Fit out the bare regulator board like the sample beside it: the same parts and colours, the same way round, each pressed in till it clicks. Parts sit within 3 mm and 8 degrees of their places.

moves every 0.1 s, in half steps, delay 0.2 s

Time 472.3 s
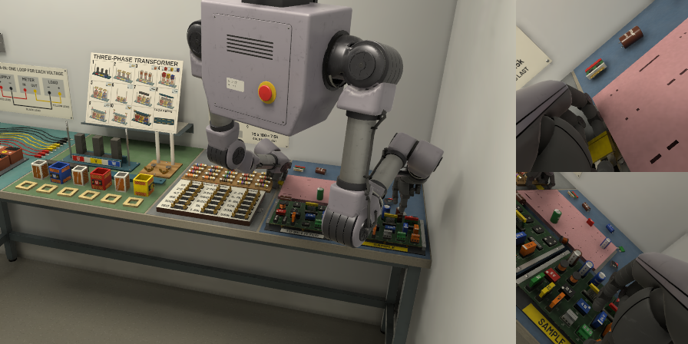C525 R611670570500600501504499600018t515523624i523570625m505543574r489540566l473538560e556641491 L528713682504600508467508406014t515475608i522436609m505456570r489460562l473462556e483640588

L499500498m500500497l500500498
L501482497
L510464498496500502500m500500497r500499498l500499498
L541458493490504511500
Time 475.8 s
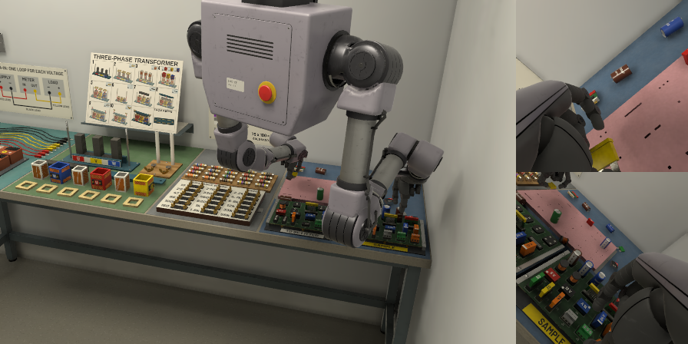C525 R611670570500600501504499600018t515523624i523570625m505543574r489540566l473538560e556641491 L541701678504600508467509406027t515483608i523425609m505456574r489460566l473462560e490640583

Lt500497500i500501500
Lt500494500i499505500
Lt500494500
Li499505500
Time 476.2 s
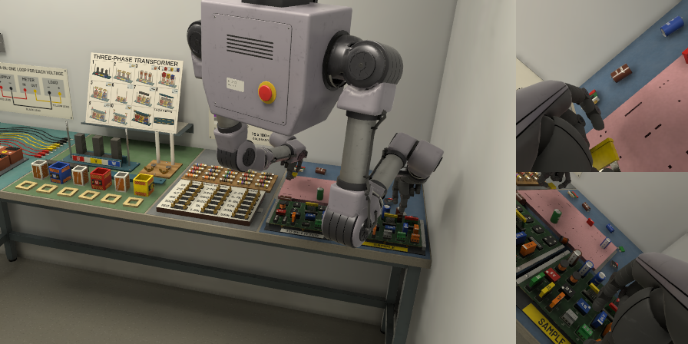C525 R611670570500600501504499600018t515523624i523570625m505543574r489540566l473538560e556641491 L541701678504600508467508406026t515481608i523425609m505456574r489460566l473462560e490640583

Li499505500
Lt500499500i499505500
Lt500498500i499505500
Lt500498500i499505500
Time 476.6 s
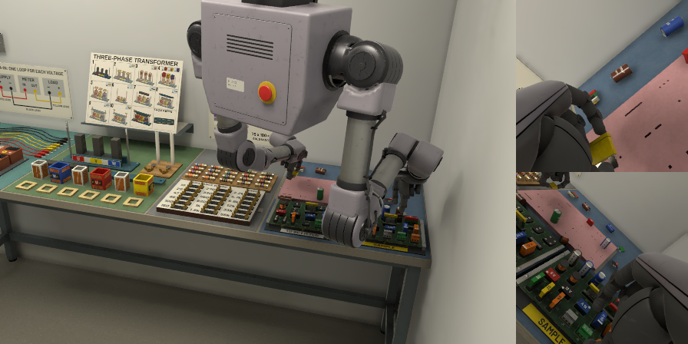C525 R611670570500600501504499600018t515523624i523570625m505543574r489540566l473538560e556641491 L541701678504600508467508406017t515476609i523432609m505456574r489460566l473462560e490640583

Lt500497500i499505500
Lt500496500i500499500
Lt500495499
Lt500494499i500499499
hold
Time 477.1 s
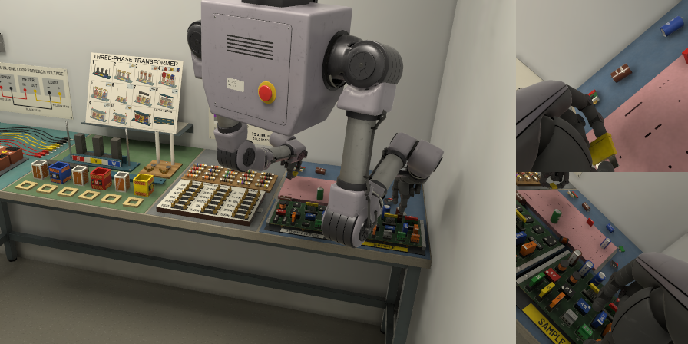C525 R611670570500600501504499600018t515523624i523570625m505543574r489540566l473538560e556641491 L541701678504600508467508406014t515475609i522436610m505456574r489460566l473462560e490640583

Lt501496499
Lt501496499i500501500
hold
hold
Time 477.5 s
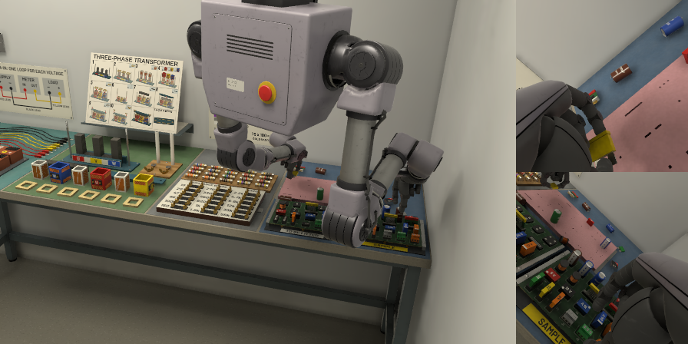C525 R611670570500600501504499600018t515523624i523570625m505543574r489540566l473538560e556641491 L541701678504600508467508406012t515472609i523434610m505456574r489460566l473462560e490640583

Lt500496499
hold
hold
Lt501501499i500502499
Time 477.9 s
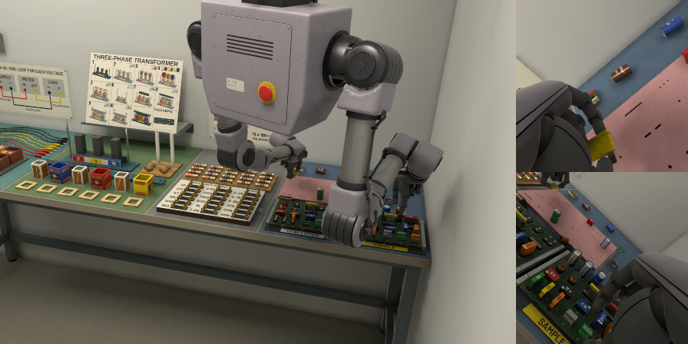C525 R611670570500600501504499600018t515523624i523570625m505543574r489540566l473538560e556641491 L541701678504600508467508406012t515471609i523433610m505456574r489460566l473462560e490640583

Lt501498498i500504498m500500499r500500499l500500499
Lt501496497i499506497m500500497r500500497l500500497
hold
Lm500500497r500500497
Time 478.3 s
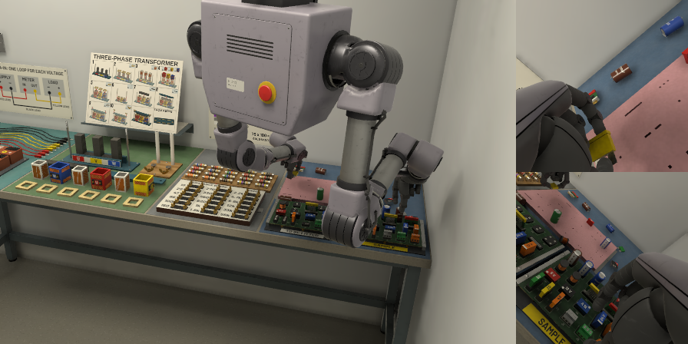C525 R611670570500600501504499600018t515523624i523570625m505543574r489540566l473538560e556641491 L541701678504600508467508406012t515472609i523433610m505456574r489460566l473462560e490640583

Lt501495498m500500497r500500497l500500498
Lm500500497l500500498
R499500503t500497500i500502500 L502498499499500498500m500500497r500500497l500500498
R489508520507492506500t500496500i500504500 L516488491488500492500m500500497l500500498
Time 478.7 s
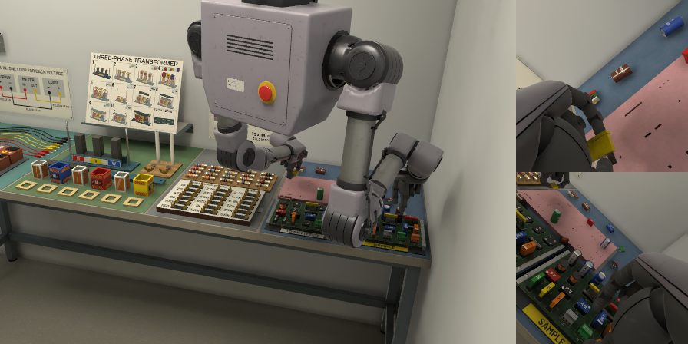C525 R611670570500600501504499600018t515523624i523570625m505543574r489540566l473538560e556641491 L541701678504600508467508406012t515472609i523434609m505456569r489460561l473462556e490640583

R478516543516484512500 L533478481476502485500m500500497r500499497l500499498
R474518553522480514500 L545470478470504478500
R472516554524480514500 L544468476468504477500m500499498l500499498
R469514553524482515500 L543468474468504477500m500499498r500499499
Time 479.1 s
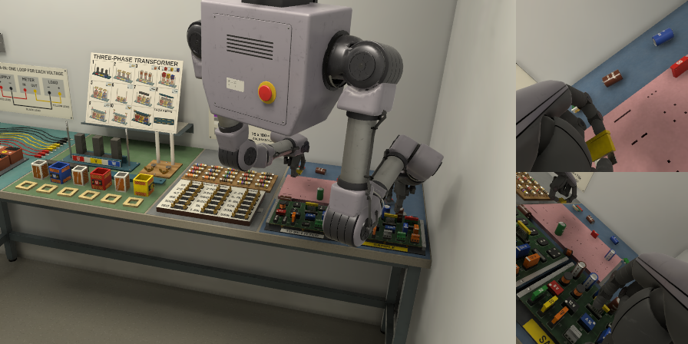C525 R607672576495600508497492600024t515520624i523573625m505543574r489540566l473538560e557641493 L546698675511599496466500406012t515472609i523434609m505456566r488459558l473462553e491640584

R470508555527486516500 L543470474468504477500
R473504552527488516500 L543472474469504479500
R473504552528488518500 L543470474466504478500
R475498551528490518500 L543472474468502477500
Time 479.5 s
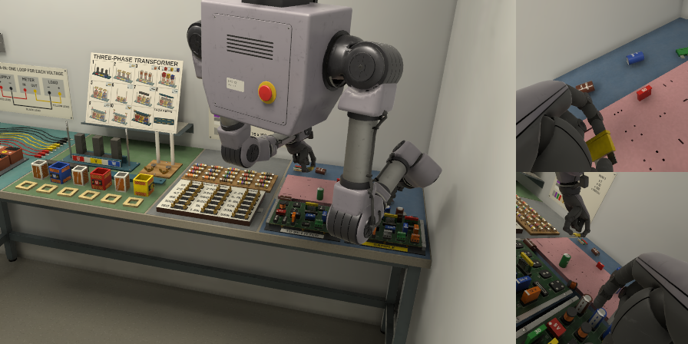C525 R601675589482595525487473595024t515519624i523574625m505543574r489540566l473538560e559642496 L556691668527592473462484409013t515472609i523434609m505455564r488458557l473461552e493639588

R476496550528494518500 L543472474468502477500
R479492547530496517500 L545472473469504479500
R482490548530498517500 L546472475468504477500
R487486545528500518500 L545474473468504477500
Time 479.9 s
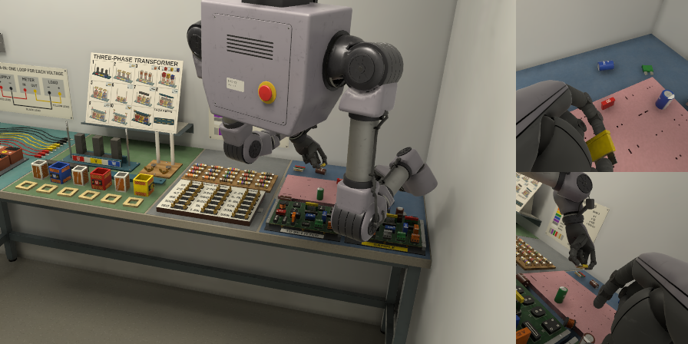C525 R595674600468585542486452587024t515519624i523574625m505543574r489540566l473538560e562642500 L566685661540578452457470415013t515472609i523434609m505455563r488458557l473461552e494637593

R491484543526504519500 L542474472469504479500
R496482541526506519500 L543474474467502480500
R501480541527508521500 L545474473466502478500
R506480539527510521500 L545474473468502477500
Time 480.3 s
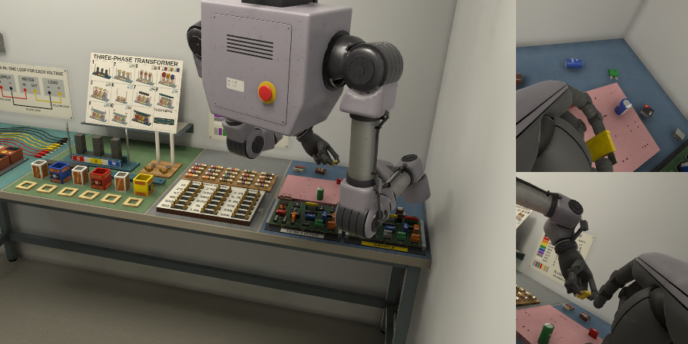C525 R592670611459570558494434575024t515519624i523574625m505543574r489540566l473538560e565642503 L576678655549558434449458425013t515472609i523434609m505455563r488458557l473461552e497635597

R509482535524512520500 L544476471470504476500
R516482535520516520500 L544478471469504479500
R521480532520518520500 L545476473469502479500
R525482532518518520500 L546474471468502477500
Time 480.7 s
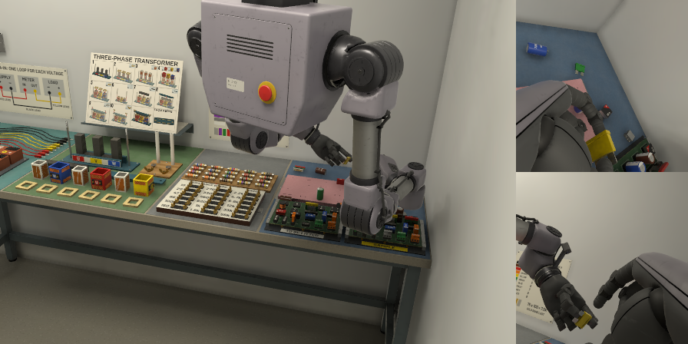C525 R593665620455551573510422561024t515519624i523574625m505543574r489540566l473538560e568642507 L586672648554531422439451438013t515472609i523434609m505455563r488458557l473461552e499633601

R530486528516518521500 L546476471470502478500
R534486526514520522500 L546476471469504479500
R537490523512522521500 L546476471469504479500
R524494514508516512500 L529486481481502487500
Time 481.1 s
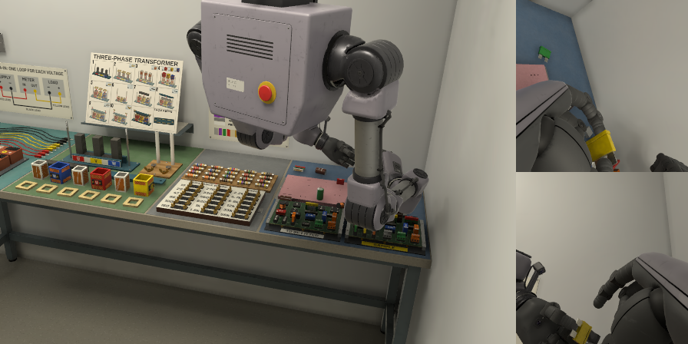C525 R598661626458536583528418549024t515519624i523574625m505543574r489540566l473538560e571642511 L594666642556507417431448449013t515472609i523434609m505455563r488458557l473461552e504630604

hold
hold
L498500501
R501500502
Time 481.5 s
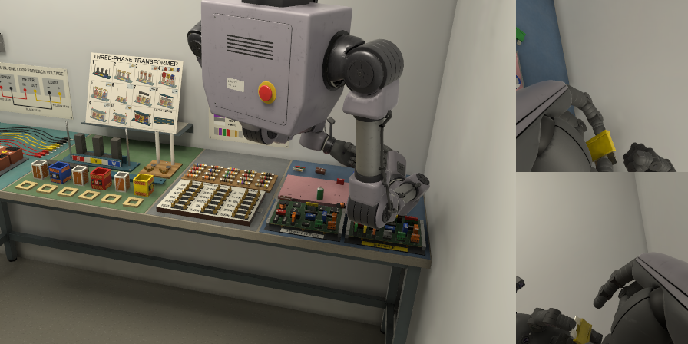C525 R604660629465527590541418541024t515519624i523574625m505543574r489540566l473538560e573641512 L601662638554489417425448459013t515472609i523434609m505455563r488458557l473461552e508627607

hold
R496502511501498502500
R489506529500494504500
R486506541501492506500
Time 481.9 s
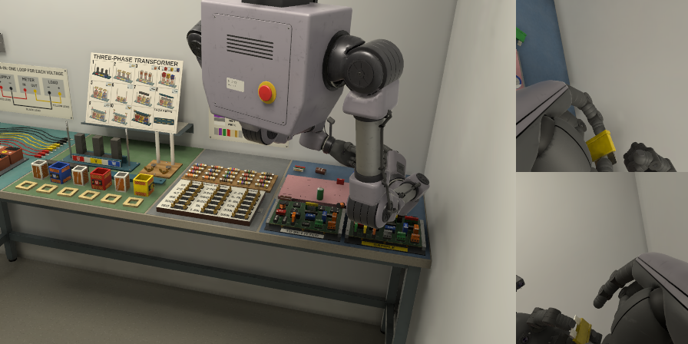C525 R604660630465527590541418541024t515519624i523574625m505543574r489540566l473538560e573641513 L601662638554489417425448458013t515472609i523434609m505455563r488458557l473461552e507628607

R484506538502494504500
R488506523
hold
hold
